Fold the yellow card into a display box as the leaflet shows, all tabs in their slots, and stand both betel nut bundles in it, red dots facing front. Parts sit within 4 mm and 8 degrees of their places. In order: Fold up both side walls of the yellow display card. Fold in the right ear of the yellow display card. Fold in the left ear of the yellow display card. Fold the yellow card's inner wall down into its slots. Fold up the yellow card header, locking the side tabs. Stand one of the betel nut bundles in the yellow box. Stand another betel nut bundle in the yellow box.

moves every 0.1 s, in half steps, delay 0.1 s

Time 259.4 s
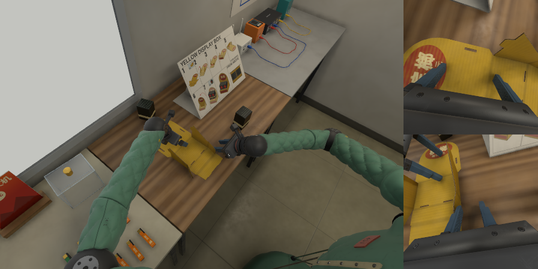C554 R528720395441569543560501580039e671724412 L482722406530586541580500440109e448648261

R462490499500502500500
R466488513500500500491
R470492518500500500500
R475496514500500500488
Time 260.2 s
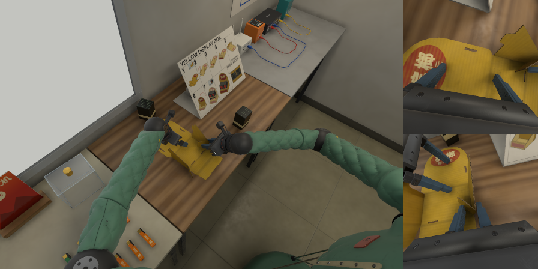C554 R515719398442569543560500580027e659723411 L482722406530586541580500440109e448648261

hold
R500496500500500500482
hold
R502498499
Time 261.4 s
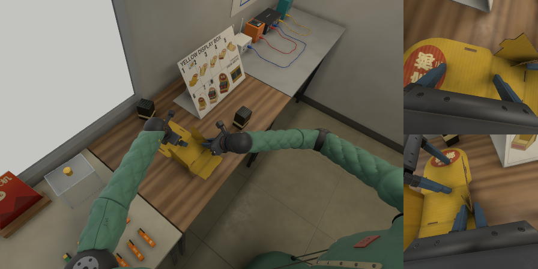C554 R514719398442569543560500580026e659723411 L482722406530586541580500440109e448648261

hold
R500496494
R499496484
R504498478
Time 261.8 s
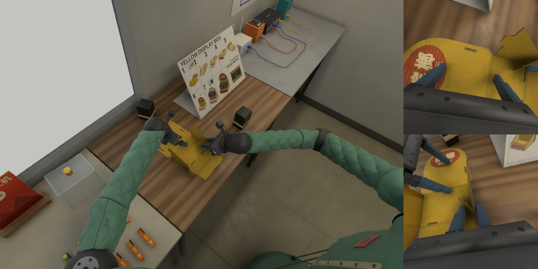C554 R514719398442569543560500580026e658723411 L482722406530586541580500440109e448648261

R514500479
R526498482
R533496479e520500502
R528478468500500500503
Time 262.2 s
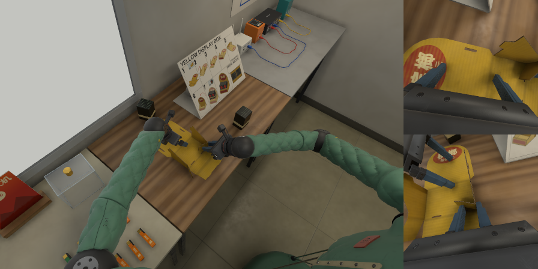C554 R517719393442569543560500580026e659724410 L482722406530586541580500440109e448648261

R515448454
R494440439498500501504
R469456426e423472503
R450480419500500500503e414438518
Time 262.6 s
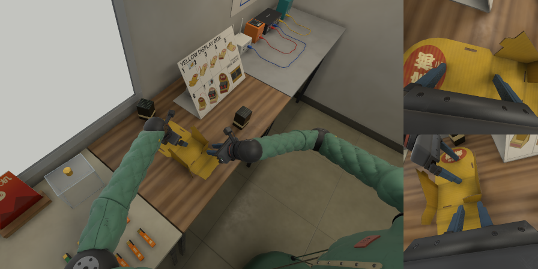C554 R520710384442569543560501580030e654723411 L482722406530586541580500440109e448648261

R444490419e412410527
R442496420e409400524
R444498421e408414507
R445502423497500499505e412440492
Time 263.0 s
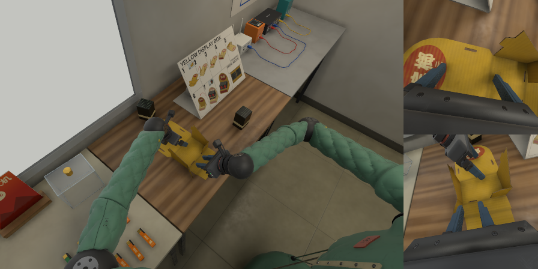C554 R508708366442568544560500580033e635705415 L482722406531586541580500440109e448648261

R446510427e416444486
R458526444e438470483
R475546468e472508484
R492552488
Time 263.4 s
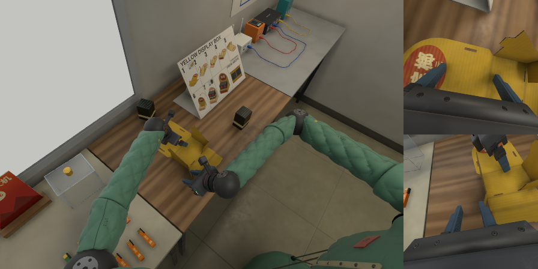C554 R496711351442569544560500580038e617693413 L482722406531586541580500440109e448648261

R498536494
R499516498
R499506498
hold
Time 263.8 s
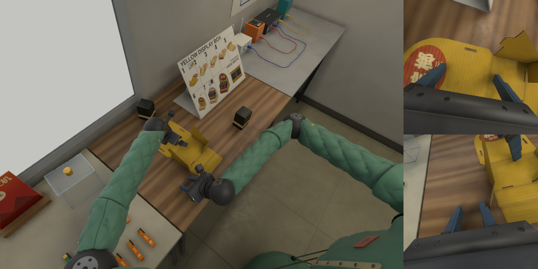C554 R494719349442569543560501580038e616697411 L482722406530586541580500440109e448648261

hold
hold
R516498518
R528498537
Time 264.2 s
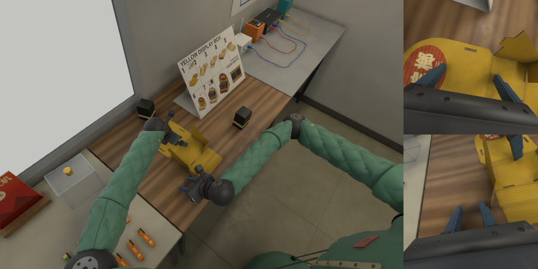C554 R494720349442569543560501580038e616698411 L482722406531586541580500440109e448648261

R531496547
R524496545
R514494546
R503492545
